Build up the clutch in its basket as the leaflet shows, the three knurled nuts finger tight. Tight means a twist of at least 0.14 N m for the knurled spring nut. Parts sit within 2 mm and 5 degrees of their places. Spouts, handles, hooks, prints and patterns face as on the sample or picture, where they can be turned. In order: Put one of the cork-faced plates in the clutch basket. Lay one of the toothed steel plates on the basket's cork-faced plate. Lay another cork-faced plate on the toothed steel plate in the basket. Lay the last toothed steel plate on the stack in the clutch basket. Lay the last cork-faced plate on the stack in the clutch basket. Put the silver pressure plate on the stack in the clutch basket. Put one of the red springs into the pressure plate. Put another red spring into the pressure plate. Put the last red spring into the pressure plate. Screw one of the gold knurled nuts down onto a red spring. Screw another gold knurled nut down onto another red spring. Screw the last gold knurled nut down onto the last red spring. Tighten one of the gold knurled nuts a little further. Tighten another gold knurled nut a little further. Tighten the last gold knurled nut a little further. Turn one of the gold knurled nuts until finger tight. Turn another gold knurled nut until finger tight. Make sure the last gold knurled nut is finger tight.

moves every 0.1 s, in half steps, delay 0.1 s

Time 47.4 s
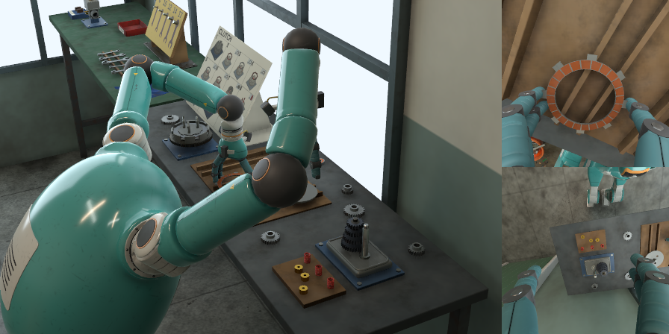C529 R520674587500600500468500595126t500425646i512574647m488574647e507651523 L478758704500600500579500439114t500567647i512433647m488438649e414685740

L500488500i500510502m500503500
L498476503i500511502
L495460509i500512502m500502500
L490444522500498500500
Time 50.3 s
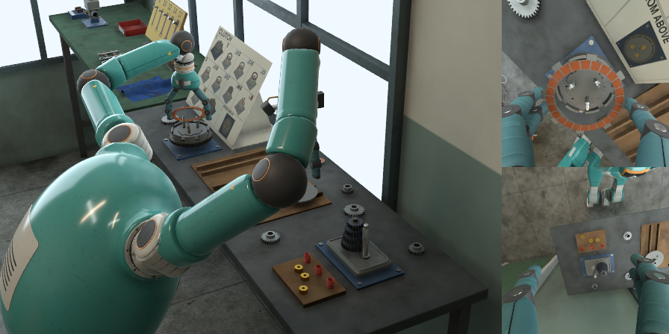C529 R520674587500600500468500595126t500425646i512574647m488574647e507652523 L441735775500600500597500475112t500566646i512434646m488442648e380692734

L500528500499500497500
L500536500
L500530500
L500520500
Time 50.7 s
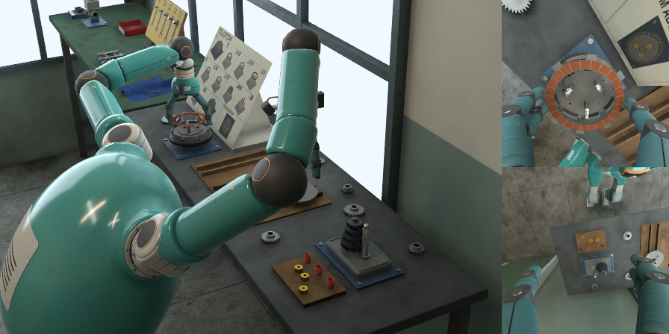C529 R520674587500600500468500595126t500425646i512574647m488574647e507652523 L441741775502600500597498475112t500566646i512434646m488442648e379693734

L500510500
hold
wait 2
Lt500496501i500506502m500499500
Lt500499500i500500501m500500501
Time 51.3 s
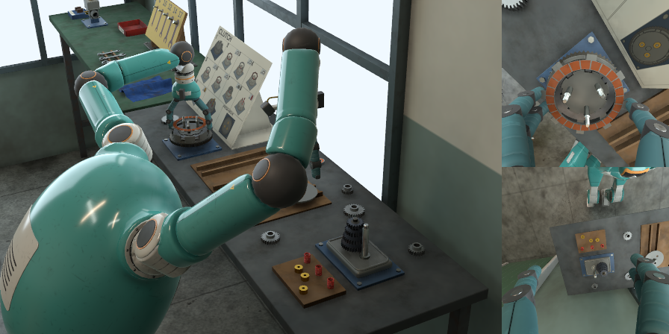C529 R520674587500600500468500595126t500425646i512574647m488574647e507652523 L441744775502600500597498475112t500566646i512434646m488442648e379693733

Lt500501500i500499500m500498500
Lt500503500i500498500m500498500
Lt500504500i500497500m500496500
Lt500506500i500495500m500492500
